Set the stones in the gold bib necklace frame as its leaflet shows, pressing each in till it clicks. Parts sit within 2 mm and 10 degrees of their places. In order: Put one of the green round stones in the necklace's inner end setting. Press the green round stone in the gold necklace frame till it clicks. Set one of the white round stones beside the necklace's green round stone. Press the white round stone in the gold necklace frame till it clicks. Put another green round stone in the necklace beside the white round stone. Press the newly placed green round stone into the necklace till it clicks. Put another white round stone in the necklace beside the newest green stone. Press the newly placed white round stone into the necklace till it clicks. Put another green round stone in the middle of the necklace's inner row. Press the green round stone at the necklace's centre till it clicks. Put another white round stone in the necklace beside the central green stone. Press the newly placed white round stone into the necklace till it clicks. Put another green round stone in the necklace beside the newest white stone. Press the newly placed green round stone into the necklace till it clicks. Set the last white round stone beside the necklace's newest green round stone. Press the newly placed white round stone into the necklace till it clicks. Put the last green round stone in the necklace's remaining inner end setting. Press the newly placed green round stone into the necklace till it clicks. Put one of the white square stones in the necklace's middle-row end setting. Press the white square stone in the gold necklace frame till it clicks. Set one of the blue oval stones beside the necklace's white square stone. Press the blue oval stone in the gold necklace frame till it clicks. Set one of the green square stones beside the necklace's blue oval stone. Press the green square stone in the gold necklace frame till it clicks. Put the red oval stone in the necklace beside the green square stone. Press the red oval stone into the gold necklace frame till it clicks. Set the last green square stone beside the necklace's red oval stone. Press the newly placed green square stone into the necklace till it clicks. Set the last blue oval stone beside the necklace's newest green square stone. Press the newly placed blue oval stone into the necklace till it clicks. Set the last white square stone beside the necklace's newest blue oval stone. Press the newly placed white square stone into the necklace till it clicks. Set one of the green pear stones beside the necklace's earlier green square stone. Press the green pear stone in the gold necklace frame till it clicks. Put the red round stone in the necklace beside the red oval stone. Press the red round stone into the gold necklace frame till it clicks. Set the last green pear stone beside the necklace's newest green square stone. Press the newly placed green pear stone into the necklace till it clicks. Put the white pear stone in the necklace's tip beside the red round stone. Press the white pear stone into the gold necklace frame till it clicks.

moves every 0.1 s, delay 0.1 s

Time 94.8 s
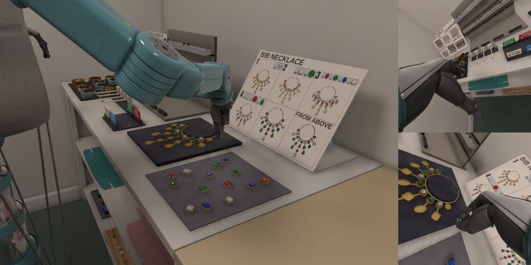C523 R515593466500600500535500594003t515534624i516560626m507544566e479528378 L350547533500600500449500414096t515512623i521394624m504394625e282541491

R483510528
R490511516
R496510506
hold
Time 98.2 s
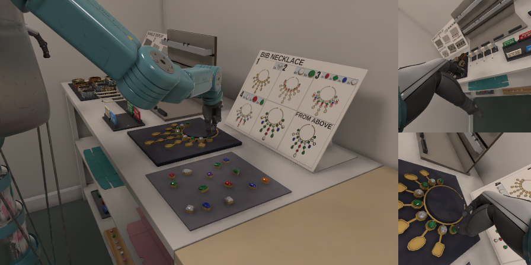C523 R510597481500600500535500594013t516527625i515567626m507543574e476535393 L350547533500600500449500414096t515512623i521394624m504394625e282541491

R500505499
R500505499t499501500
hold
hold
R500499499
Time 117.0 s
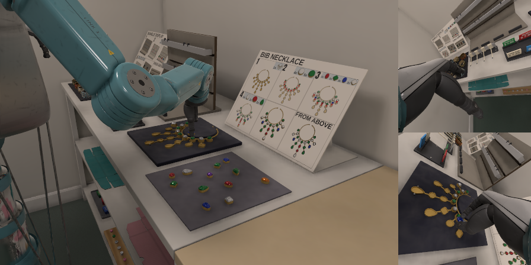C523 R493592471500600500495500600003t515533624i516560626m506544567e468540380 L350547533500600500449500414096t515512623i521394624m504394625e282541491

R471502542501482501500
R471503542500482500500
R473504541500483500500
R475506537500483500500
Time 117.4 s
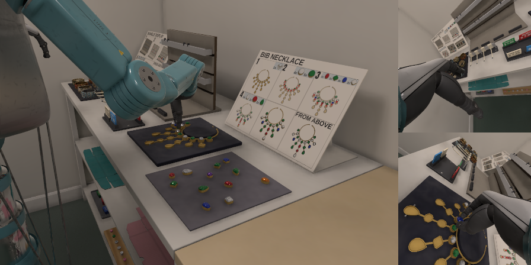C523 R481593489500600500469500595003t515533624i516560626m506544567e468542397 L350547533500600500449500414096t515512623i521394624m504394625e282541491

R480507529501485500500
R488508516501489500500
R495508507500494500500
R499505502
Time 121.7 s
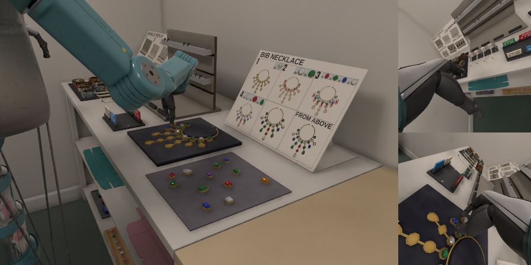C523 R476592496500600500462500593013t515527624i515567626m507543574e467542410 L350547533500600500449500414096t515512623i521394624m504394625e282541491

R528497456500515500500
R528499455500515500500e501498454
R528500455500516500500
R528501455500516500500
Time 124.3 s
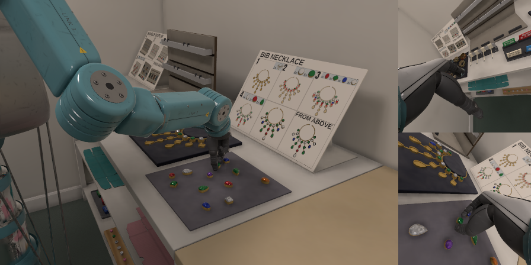C523 R513603437500600501538499593013t515527624i515566626m507543574e461537361 L350547533500600500449500414096t515512623i521394624m504394625e282541491

Rt500505500i500494500
hold
Rt500505500i500494500
Rt500505500i501492499
Rt500504500i501492499
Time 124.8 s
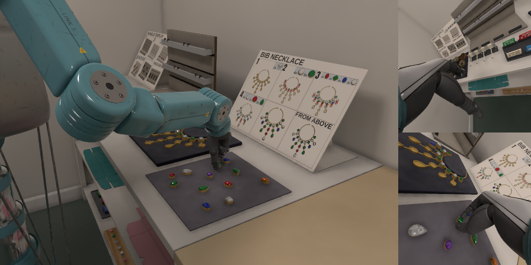C523 R513603437500600501538499593006t515532624i515562626m507543574e461537361 L350547533500600500449500414096t515512623i521394624m504394625e282541491

Rt500502500i501496499
Rt501504498i501495498
R499498499499499500500t501505498i501494498m500500497
R499491499t501506498i501493498
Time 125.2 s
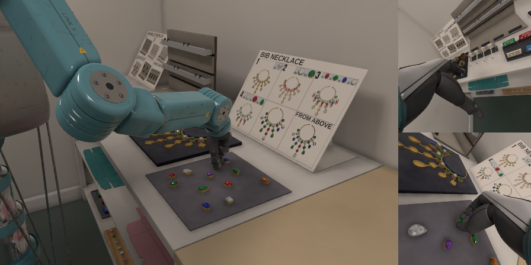C523 R513603437500600501538500593004t515532624i516560626m507543574e461537361 L350547533500600500449500414096t515512623i521394624m504394625e282541491

R495484507500498500500m500500497
R486481519500498500500t500506499m500500497
R477482531500498500500
R470486539500498500500m500500497
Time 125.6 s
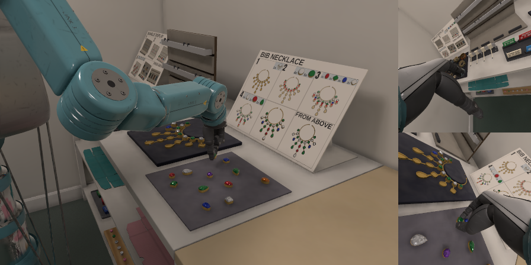C523 R509597442500600500535500594004t515532624i516559626m507544570e462536360 L350547533500600500449500414096t515512623i521394624m504394625e282541491

R467490543500498500500
R466493544500498500500
R466496544500498501500m500500498
R466498544501498501500
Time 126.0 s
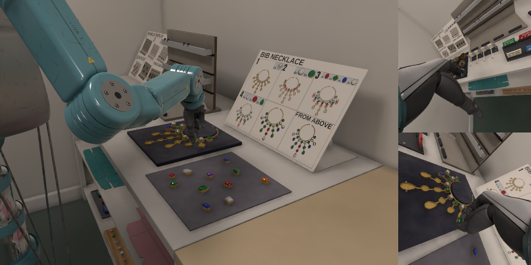C523 R495593460500600500532500595004t515532625i516559626m507544568e460542369 L350547533500600500449500414096t515512623i521394624m504394625e282541491

R466500544501497500500e487518536
R466502544
R468505541500498500500
R472507537500498500500
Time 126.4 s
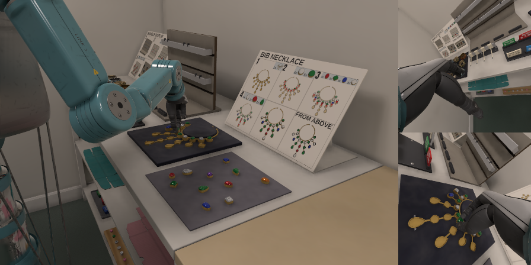C523 R481593479500600500529500596004t515532625i516559626m507544566e455550385 L350547533500600500449500414096t515512623i521394624m504394625e282541491

R479509528500498500500
R488510515500498500500
R495509506501498500500
R499506501
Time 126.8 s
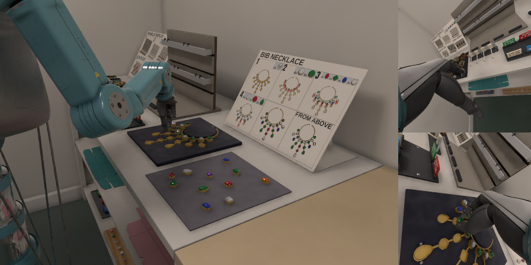C523 R474597489500600500527500596004t515532625i516559626m507544566e451552395 L350547533500600500449500414096t515512623i521394624m504394625e282541491

hold
hold
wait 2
R500502501500502500500
R501504502t502507498i501495499
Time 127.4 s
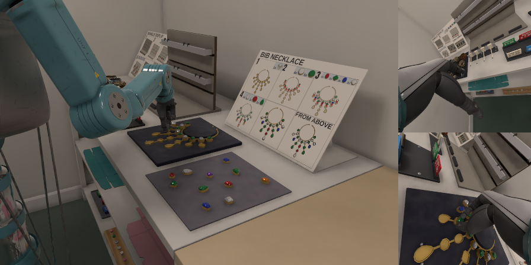C523 R473598489500600501526500597004t515532625i516559626m507544566e451553395 L350547533500600500449500414096t515512623i521394624m504394625e282541491

R500505501500502500500
R500505500
hold
hold
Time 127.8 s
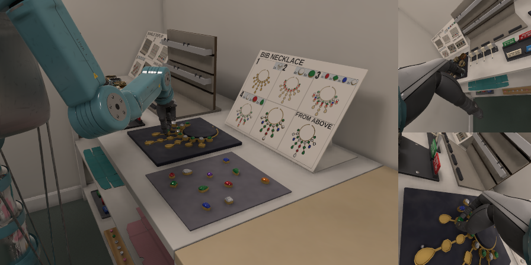C523 R474600489500600501529500596004t516533624i516560626m507544566e450553396 L350547533500600500449500414096t515512623i521394624m504394625e282541491

hold
Rt500503499i500497499
R500501500t500499500i500499500
Ri500501500
Rt500499500i500502500
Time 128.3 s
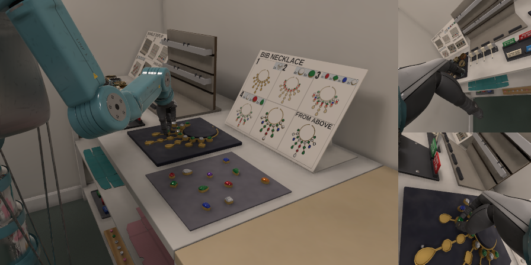C523 R474600489500600501529499596005t516532624i516560626m507544566e450553396 L350547533500600500449500414096t515512623i521394624m504394625e282541491

R500500500t500498500i500503500
R500499500t500497500i499503500
R500495500t500494500i500506500m500500502
R501492501t500497500
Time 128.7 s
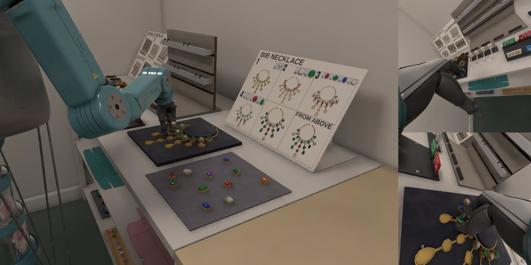C523 R473600489500600500529500596009t516530624i516563626m507544566e450553396 L350547533500600500449500414096t515512623i521394624m504394625e282541491

R502490504i500503499
R502491508m500500502
R503494512t499500500
R503498513m500500502
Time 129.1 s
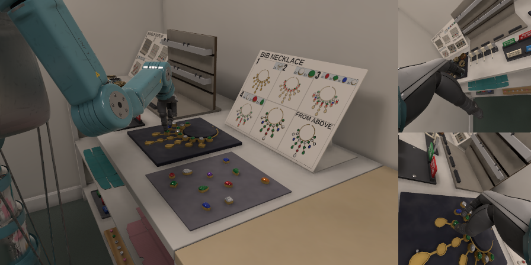C523 R474596492500600501529499596013t516527624i516567625m507544569e451553398 L350547533500600500449500414096t515512623i521394624m504394625e282541491

R502502509m499500502
R501505503
R500506500m500500502
R500506500m500500502
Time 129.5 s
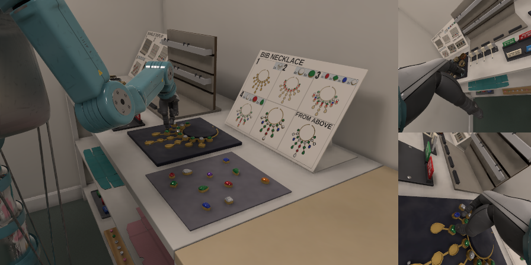C523 R475597495500600500529500596014t515527624i516567625m506544571e451552401 L350547533500600500449500414096t515512623i521394624m504394625e282541491

R500505500m500500502
R500505500m500500502
Rt501501500m500500502
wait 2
R499498499
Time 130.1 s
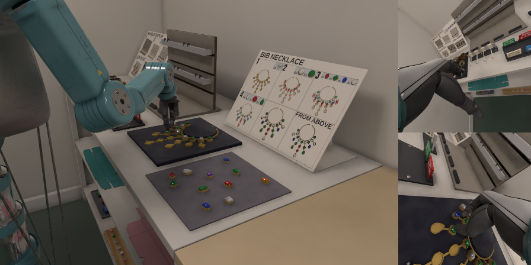C523 R475597495500600500529500596014t515526624i516567625m506543574e451552402 L350547533500600500449500414096t515512623i521394624m504394625e282541491

R501492497
R508486485
R516485471500500500500
R522489460
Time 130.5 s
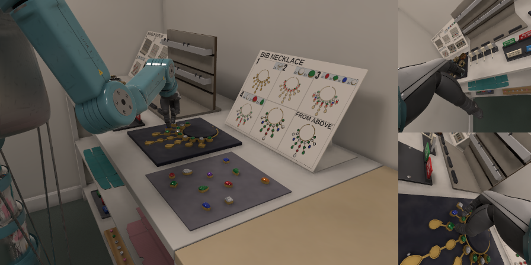C523 R477594490500600500529500596013t515527624i516567625m506543574e453552399 L350547533500600500449500414096t515512623i521394624m504394625e282541491

R525493455
R525496452
R525498452
R526500452
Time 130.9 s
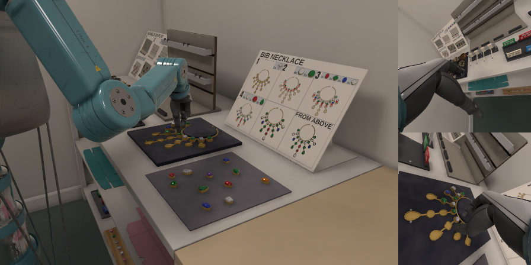C523 R487591471500600501528500596013t515527624i516567625m506543574e458548382 L350547533500600500449500414096t515512623i521394624m504394625e282541491

R526500453e505483462
R526501453499501500500
R526502452
R526502452
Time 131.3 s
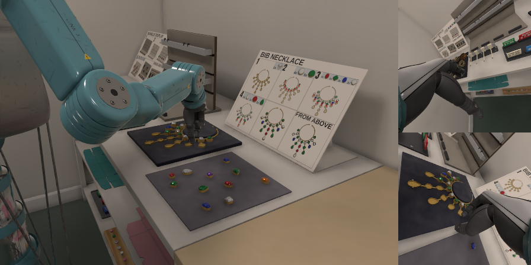C523 R498591451500600500529500596013t515527624i516567625m506543574e460540365 L350547533500600500449500414096t515512623i521394624m504394625e282541491

R526503453500500500500
R526505453
R526506453
R525507454
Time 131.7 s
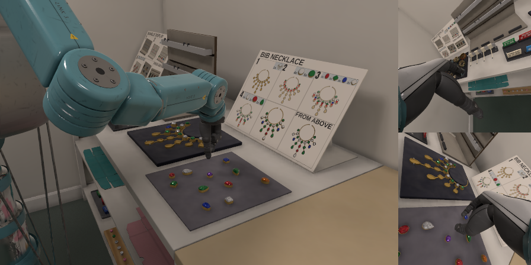C523 R509592430500600501529500596013t515527624i516567625m506543574e461531353 L350547533500600500449500414096t515512623i521394624m504394625e282541491

R523508458e495494491
R517508468
R511507478
R506505488
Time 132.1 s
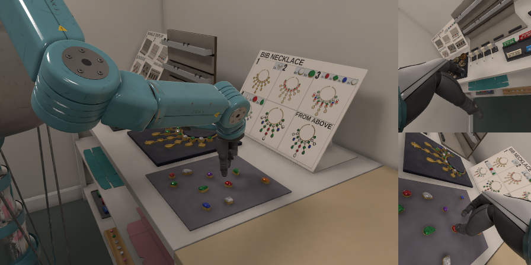C523 R517595415500600501529499596013t515527624i516567625m506543574e459528348 L350547533500600500449500414096t515512623i521394624m504394625e282541491

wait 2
R500500500
hold
R500500500500501500500
hold
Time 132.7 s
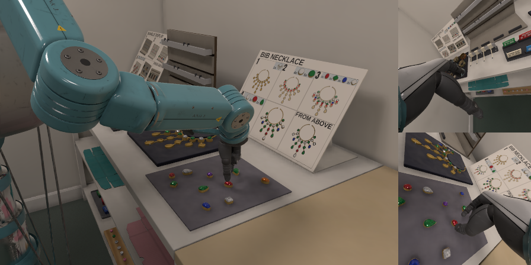C523 R518596412500600500529500596013t515527624i516567625m506543574e459528348 L350547533500600500449500414096t515512623i521394624m504394625e282541491

hold
R500510500
R501519500500501500500
R501518500
